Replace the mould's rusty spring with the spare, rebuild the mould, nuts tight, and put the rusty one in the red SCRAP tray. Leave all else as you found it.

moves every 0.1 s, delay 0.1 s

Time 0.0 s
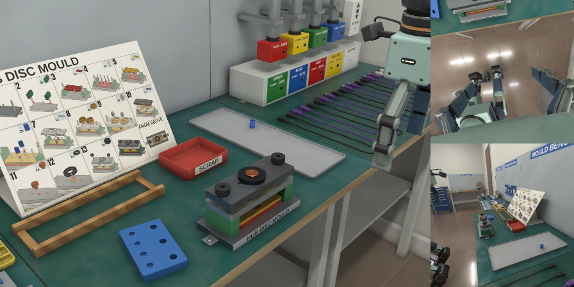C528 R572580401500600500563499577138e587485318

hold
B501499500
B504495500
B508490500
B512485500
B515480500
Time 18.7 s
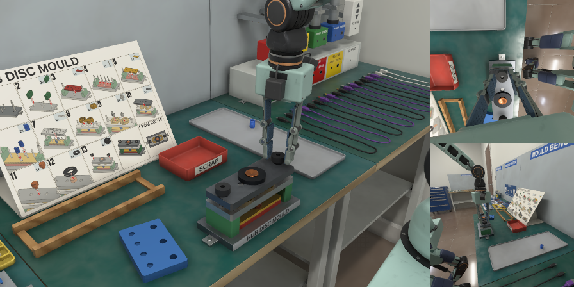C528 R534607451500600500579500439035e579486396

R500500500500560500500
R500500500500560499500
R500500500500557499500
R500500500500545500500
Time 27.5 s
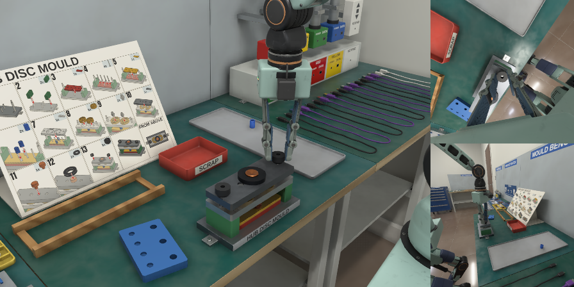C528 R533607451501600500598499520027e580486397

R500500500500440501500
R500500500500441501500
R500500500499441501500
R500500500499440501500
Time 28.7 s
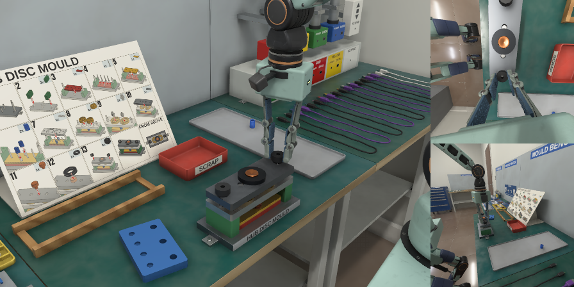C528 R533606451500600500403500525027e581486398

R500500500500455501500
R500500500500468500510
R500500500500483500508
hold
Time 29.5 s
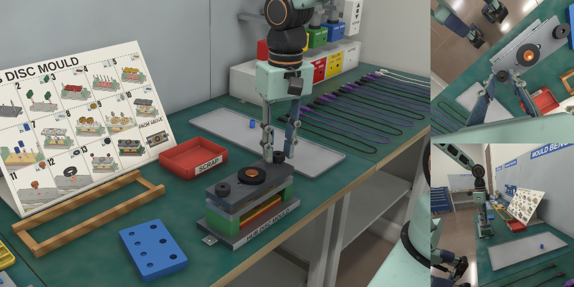C528 R533606451500600500407500464035e582486398

hold
R500500500500523499500
R500500500499547499500
R500500500500556500500
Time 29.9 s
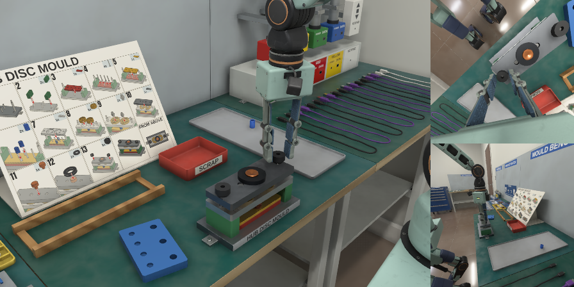C528 R534606451500600500401500487035e581486398

R500500500500555500500
R500500500500556500500
R500500500500557500500
R500500499500556500500
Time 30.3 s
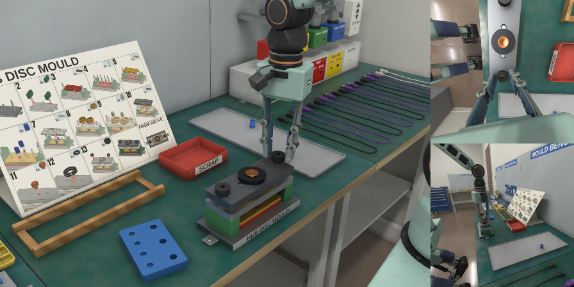C528 R534606451500600500418500557035e581486397

R500500500499556500500
R499500500499556500500
R500500500500557499500
R500500500500556499500
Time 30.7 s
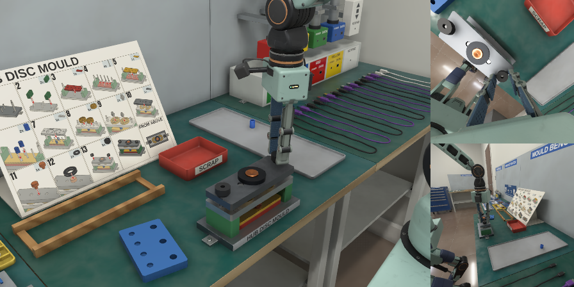C528 R533606451499600500488500599035e581486397

R500500500500556500500
R500500500500556500500
R500500500500556500500
R500500500500556500500
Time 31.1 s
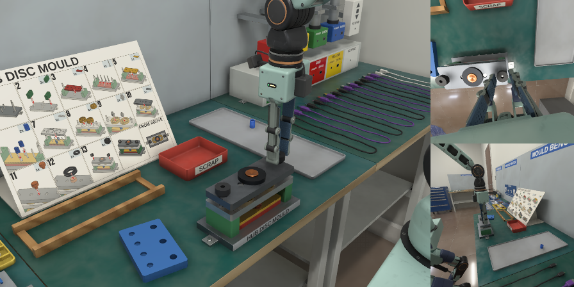C528 R533606451500600500566500575035e580486396

R500500500499556500500
R500500500499556500500
R500500500500556500500
R500500500500556499500e502500501
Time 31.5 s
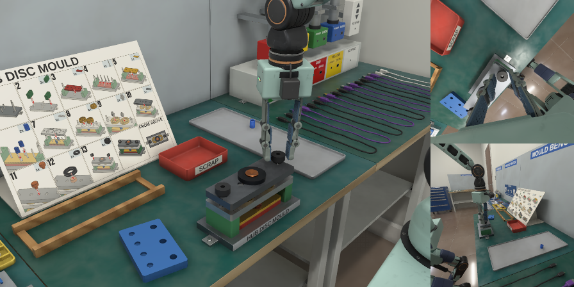C528 R533606451500600500600500500035e579486396

R500500500500557499500
R500500501500556500500
R500500499500553500500
R501500500500541500500
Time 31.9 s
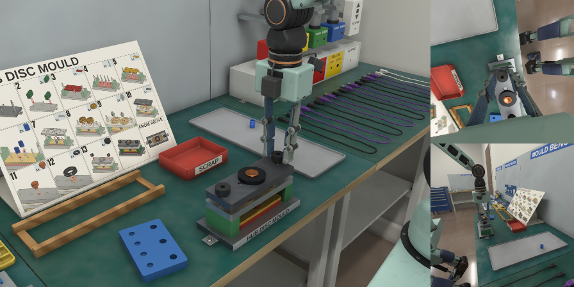C528 R533606451500600500567500426035e580486396

R500500500500526500483
R500500500500512500500
hold
hold
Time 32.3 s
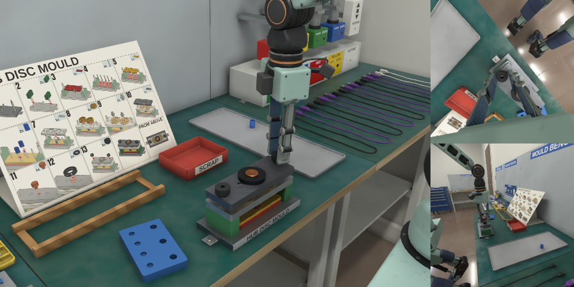C528 R534606451500600500529500404027e579486396

hold
hold
hold
hold
R500500500500477500500
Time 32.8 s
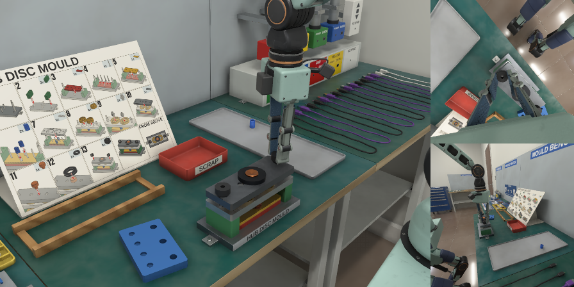C528 R534606451500600500530500404027e579486396

R500500500500454500500
R500500500500445500500
R500500500500445500500
R500500499500446500500
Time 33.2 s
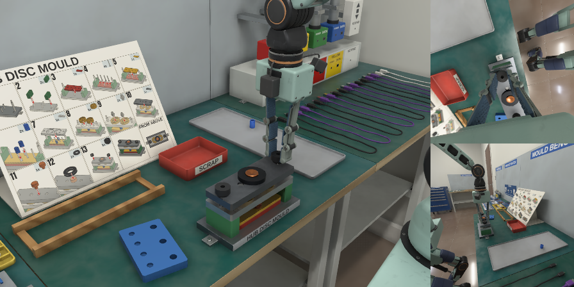C528 R534606451500600500581500441027e580486396

R500500499500445501500
R500500499500445501500
R500500499500445501500
R500500500500445501500
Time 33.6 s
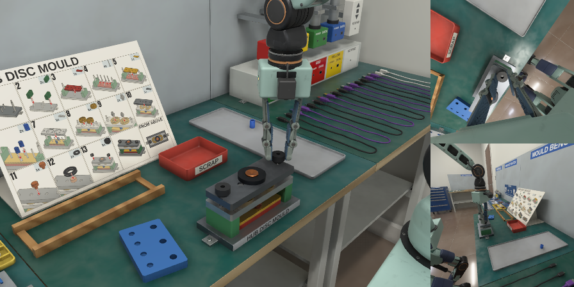C528 R533606451500600500598500518027e580486396

R500500499500444501500
R500500499500445501500
R500500500499445501500
R500500500499445500500
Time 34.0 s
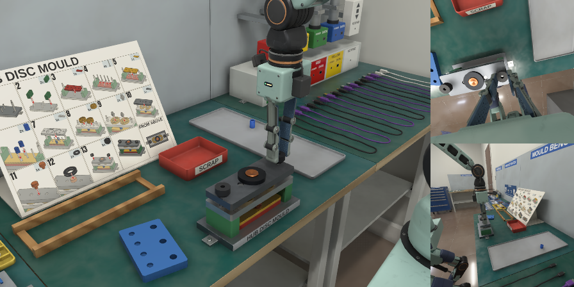C528 R533606451500600501553499585027e580486397

R500499500500445500500
R500498500500446500500
R500498500500445500500
R500497500500445500500
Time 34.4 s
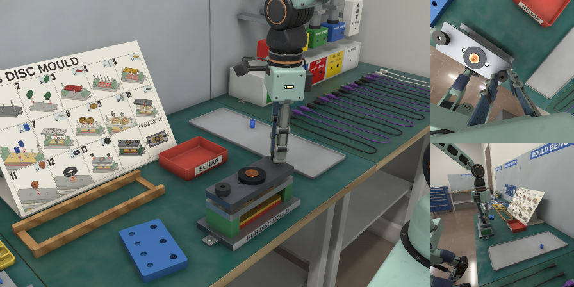C528 R533606451500600500474500597027e581486397

R500497500500445500500
R500497500500445500500
R500499500500449500500
R500500500500468500500
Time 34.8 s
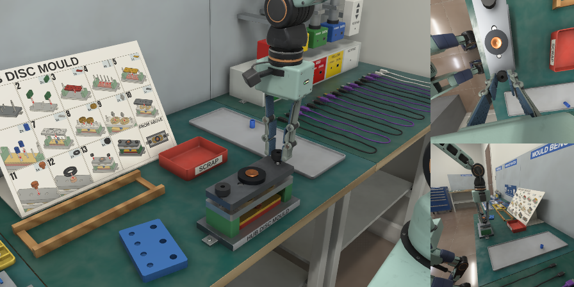C528 R533605451500600500412500547027e581486397

R501500500500488500500
hold
hold
R500494500
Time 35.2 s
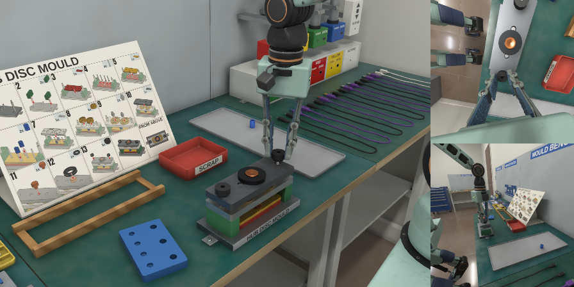C528 R534605451500600500404500530027e582486397

R500489501500502500500
R504490508500513500500
R509496517499526500500
R515505527499539500500
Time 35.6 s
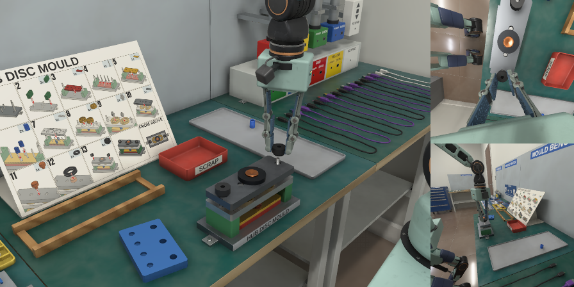C528 R534602453500600501407500537027e582486395

R520513535500549500500e499505525
R522519539501554500500
R522521539501555500500
R521524538501556499500
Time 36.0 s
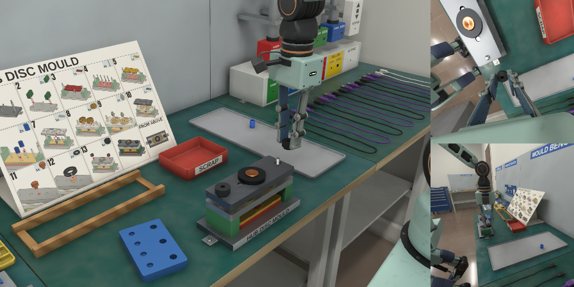C528 R543608469500600499461500592027e581489409

R521525537500556499500
R520525535501555500500
R519525533501552500500
R515523527501540499500
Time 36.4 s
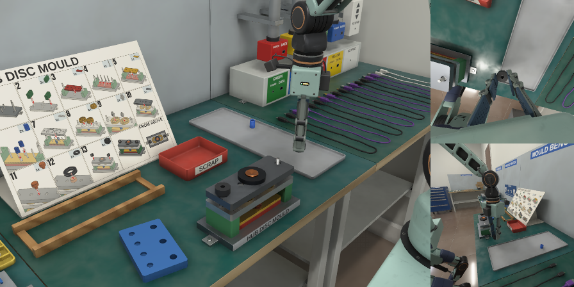C528 R551617482500600499533501594027e578493419

R510521519501526499500
R505518509501513500500
R502515503
R500511500500501500500
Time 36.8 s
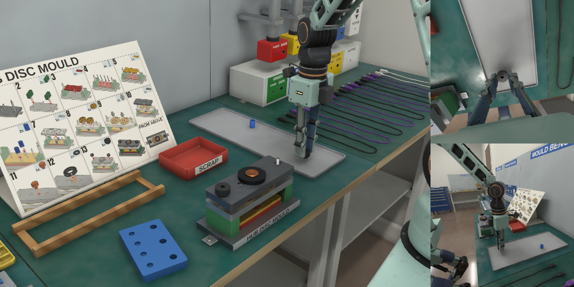C528 R556628491500600500570500572027e575499429

R500507499
R500503500
hold
hold
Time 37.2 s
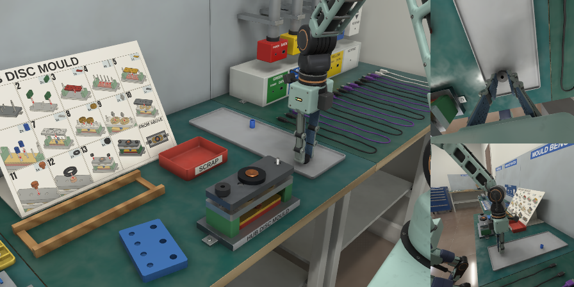C528 R556630491500600500570500571027e574500430

R500501500500500500511
hold
hold
hold
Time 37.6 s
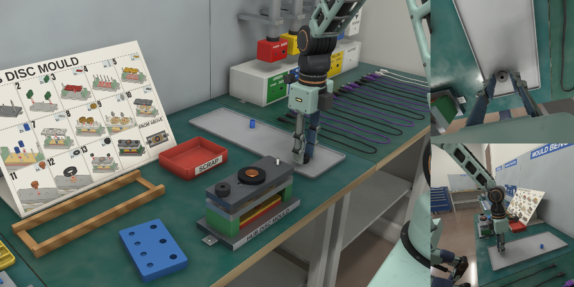C528 R556630491500600500570500571038e574500430

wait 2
R500488500
R499476498500502500504
R493465491500513500500
R486462481500527500500
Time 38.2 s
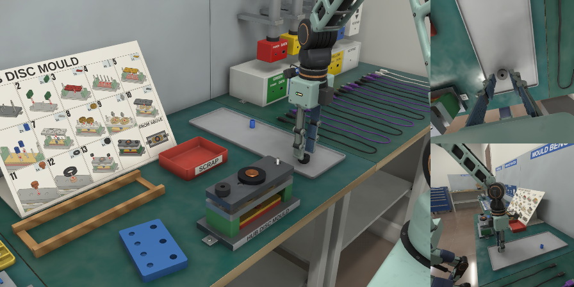C528 R556625491500600500571500570039e575498427

R475463467500536500500
R467468456499541499500
R462475450499543499500
R460481448499544500500
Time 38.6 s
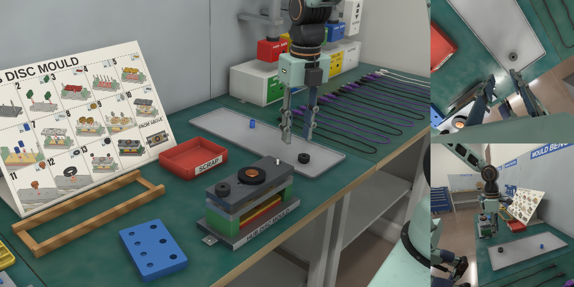C528 R544608475500600500598500520042e574489406

R460485447499544500500
R460489446499543500500
R459492446499543500500
R459493446499544500500
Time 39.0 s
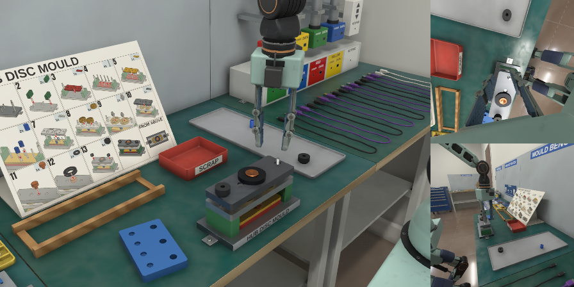C528 R529603455500600501593500464042e576487396

R459495446499543500500
R461498448499541500500
R467502456499531500500
R476507468499519500500
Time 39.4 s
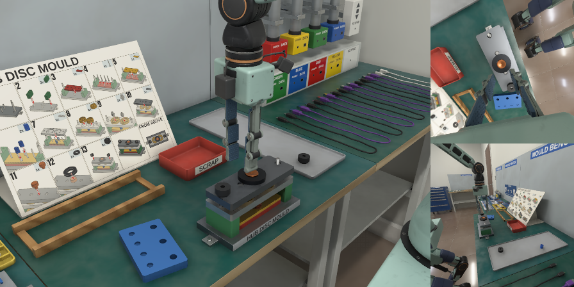C528 R511600431501600500554500416042e575486390

R486512483499510501500
R495514495
R500513500
R501509501
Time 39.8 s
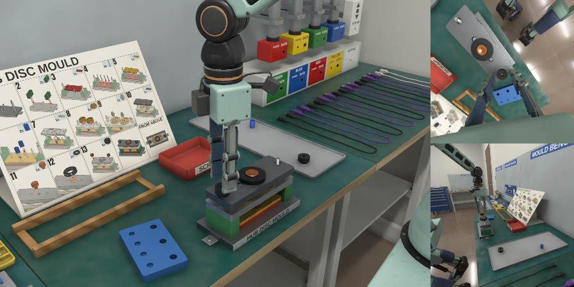C528 R504605423500600500537500407042e570487391

R500505501
R500503501
hold
hold
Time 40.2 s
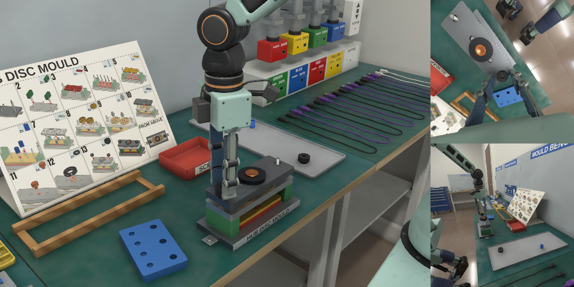C528 R504607423500600499537499407042e569487391

hold
hold
R500500499501500500476
hold
hold
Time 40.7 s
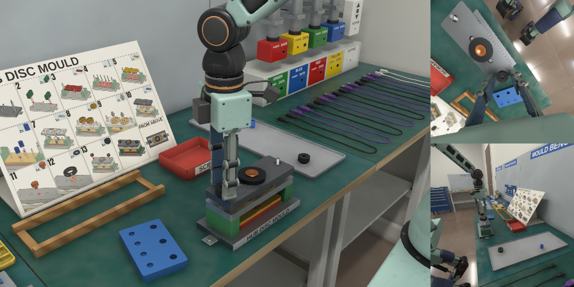C528 R504608423500600500537500407034e569487391

hold
hold
hold
R500500500499496500500
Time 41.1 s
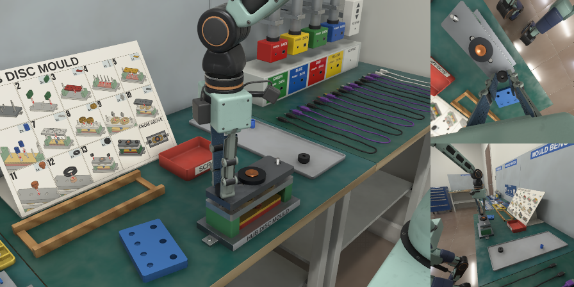C528 R504608423500600500537500407027e569487391

R500500500499475500500
R500500500500453500500
R500500500500443500500
R500500500500440500500
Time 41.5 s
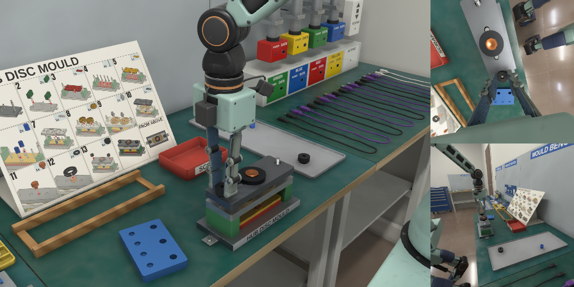C528 R504608423500600500575500434027e569487391

R500500499500439500500
R500500499500440500500
R500500499499440500500
R500500499499441500500
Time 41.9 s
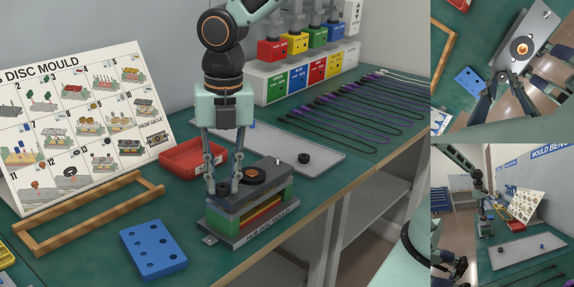C528 R504607423500600500598500517027e570487393

R501500499499440500500
R501500499499440500500
R501500499499439500500
R501500500499440500500
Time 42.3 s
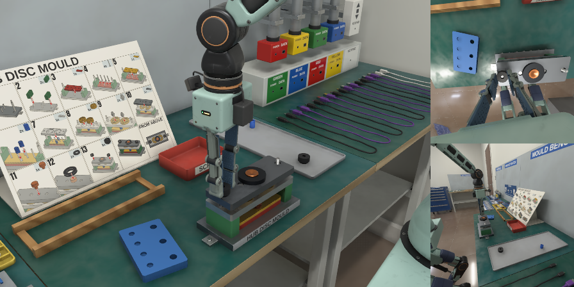C528 R504607423500600500538499593027e570487394

R501500500499440500500
R501500500499440500500
R501500500499441500500
R501500500499440500500
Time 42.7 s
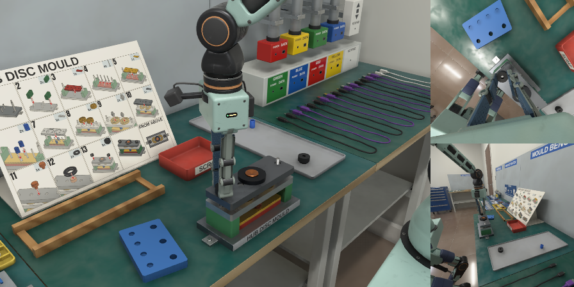C528 R504607423500600501462499592027e571487395

R501500500499441500500
R501500500499441500500
R501500501499440500500
R501500501499441500500
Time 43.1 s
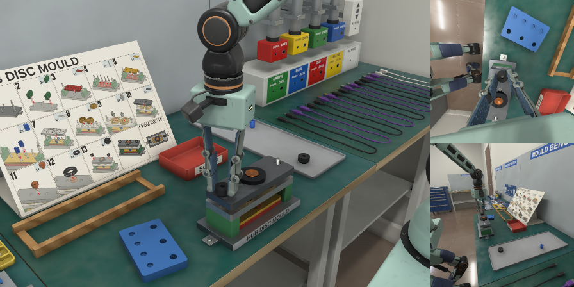C528 R504607422500600500404500528027e572487396

R501500501500441500500
R500500501500442500500e504501508
R500500501500453500500
R500500501500468500510
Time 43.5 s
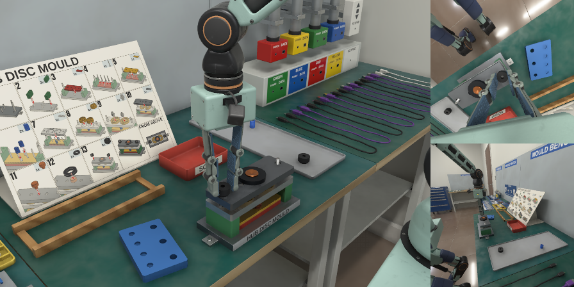C528 R504607423500600500420500440027e573488400

R500500500500483500508
hold
hold
hold
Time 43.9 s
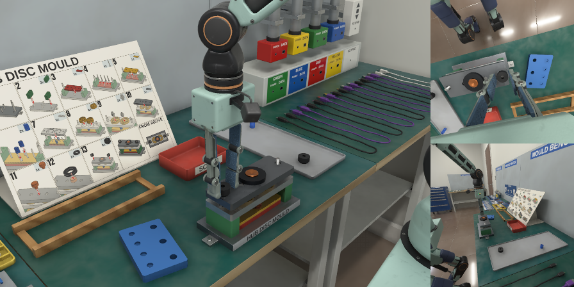C528 R504607423500600500430501429035e573488400

hold
R500500500500525500500
R500500500500549500500
R500500500500558500500
R500500500500560500500
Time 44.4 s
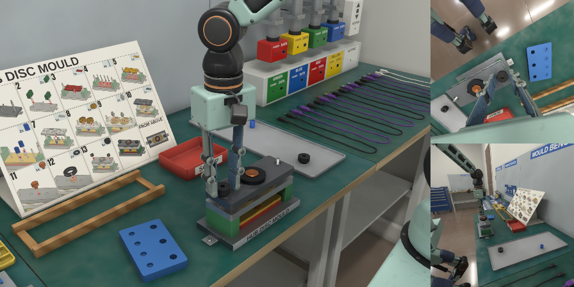C528 R504607423500600500405500468035e572488398

R500500500500561500500
R500500500500560500500
R500500500500559499500
R500500500500559499500
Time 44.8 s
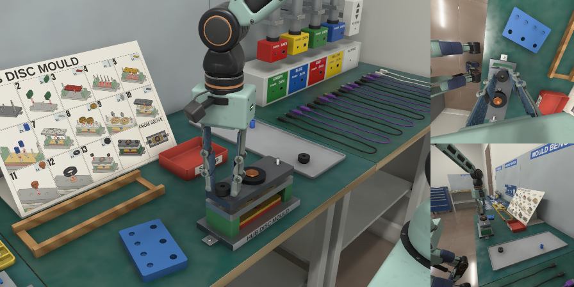C528 R504607423500600500411500545035e572488397

R500500500500559500500
R500500500500560500500
R500500500500560499500
R500500500500559499500
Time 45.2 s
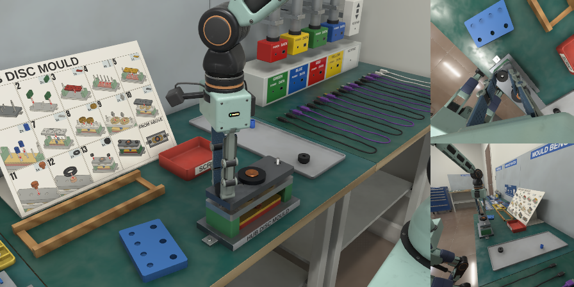C528 R504607423500600500479500598035e571487395

R500500500500560500500
R500500500500559500500
R500500500500559499500
R500500500500559499500
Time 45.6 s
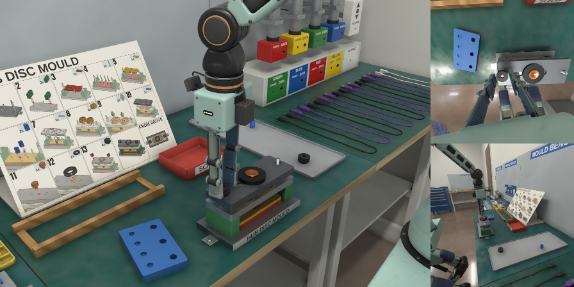C528 R504607423500600500563500578035e571487394

R500500500500559500500
R500500500500560500500
R500500500500559500500
R500500500500559499500
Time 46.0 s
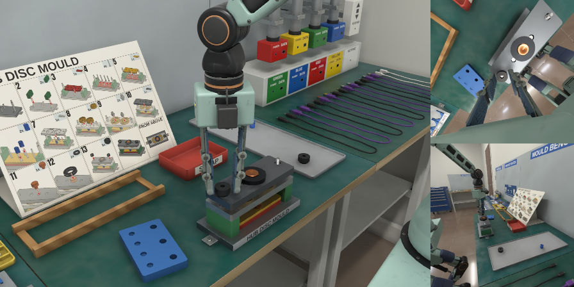C528 R504607422500600500599500489035e570487392

R500500500500560499500
R500501500501560500500
R500500500501560500500
R500500500500558500500
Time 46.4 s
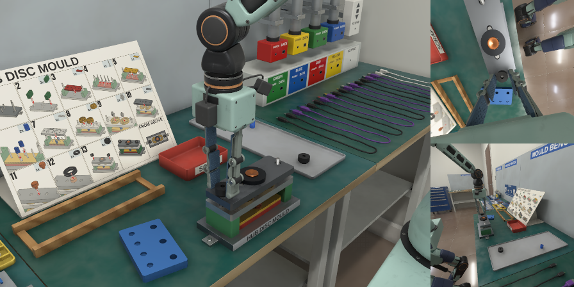C528 R504607423500600500563500422035e569487392

R499500500500544500500
R500500500500529500483
R500500500500515500500
hold
